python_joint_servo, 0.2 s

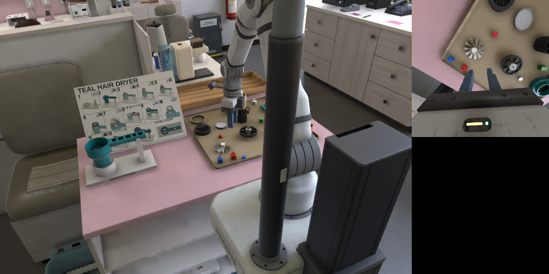R joints 5 21 123 1 36 -48, 483 -34 130, -1 1 -100, 68 -74 -1, 30. Torso joints 562. Base. Camera -456 427 771, 78 -28 -56, -38 -92 -6
arm.servo_j([0.085, 0.367, 2.152, 0.017, 0.629, -0.840])
arm.gripper.move(0.030)
torso.move(0.562)
base.move(0.000, 0.000, 0.000)

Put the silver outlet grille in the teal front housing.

arm.servo_j([0.213, 0.378, 2.163, 0.002, 0.609, -0.861])
